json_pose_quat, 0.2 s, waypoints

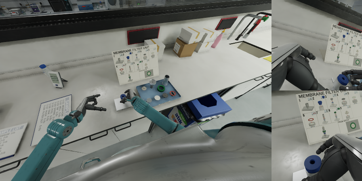R 480 -64 100, 43 61 -67, 82 -58 0, 49, tips 16 3 124, 15 90 125, 6 44 74. L 435 81 174, 17 -85 -50, -98 -19 0, 72, tips 15 12 123, 16 -106 124, 6 -44 74. Base. Camera 92 -25 653, 59 -20 -78, -33 -95 0
{"right": {"position": [0.480, -0.064, 0.100], "rotation": [0.189, -0.811, -0.420, -0.362], "gripper": 0.049, "thumb": [0.016, 0.003, 0.124], "index": [0.015, 0.090, 0.125], "middle": [0.006, 0.044, 0.074]}, "left": {"position": [0.435, 0.081, 0.174], "rotation": [0.318, 0.669, -0.549, 0.387], "gripper": 0.072, "thumb": [0.015, 0.012, 0.123], "index": [0.016, -0.106, 0.124], "middle": [0.006, -0.044, 0.074]}, "base": [0.000, 0.000, 0.000]}

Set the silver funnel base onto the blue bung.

{"right": {"position": [0.479, -0.066, 0.106], "gripper": 0.048, "index": [0.015, 0.089, 0.125]}, "left": {"position": [0.435, 0.081, 0.173]}}
